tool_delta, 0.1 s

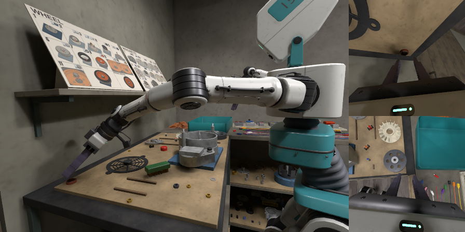R 414 88 1146, -31 93 21, 54 -1 84, 40. L -371 241 551, -70 70 -13, 18 0 -98, 46. Base. Camera 1153, 0 11 99, 100 3 0

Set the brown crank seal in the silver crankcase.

R500500500 L496493507501499500500 B500500500
